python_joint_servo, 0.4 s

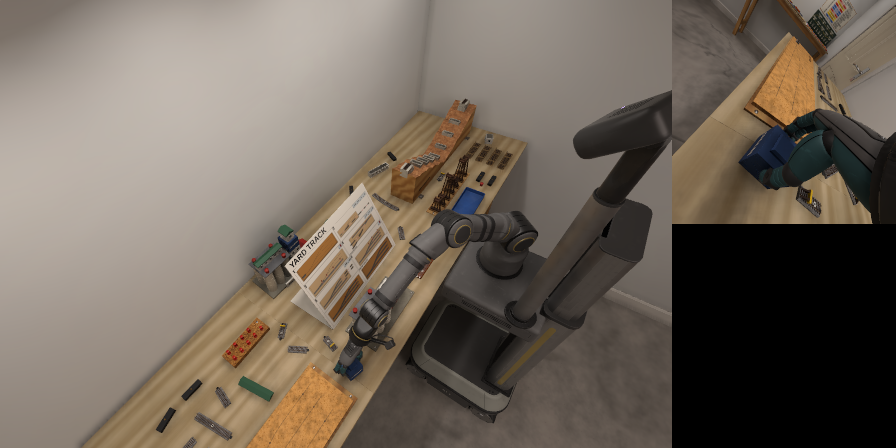R joints -50 57 25 69 -28 22 5, 287 570 39, 0 0 -100, 25 97 0, 48, tips 13 8 105, 17 69 106, 3 68 106. Torso joints 571. Base. Camera 54 818 1091, 44 -49 -76, -80 -59 -8
arm.servo_j([-0.873, 0.989, 0.442, 1.208, -0.483, 0.389, 0.079])
arm.gripper.move(0.048)
arm.move_thumb(0.013, 0.008, 0.105)
arm.move_index(0.017, 0.069, 0.106)
arm.move_middle(0.003, 0.068, 0.106)
torso.move(0.571)
base.move(0.000, 0.000, 0.000)

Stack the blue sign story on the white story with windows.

arm.servo_j([-0.868, 0.973, 0.449, 1.211, -0.479, 0.403, 0.077])
arm.gripper.move(0.032)
arm.move_thumb(0.013, 0.018, 0.104)
arm.move_index(0.018, 0.064, 0.105)
arm.move_middle(0.003, 0.064, 0.104)
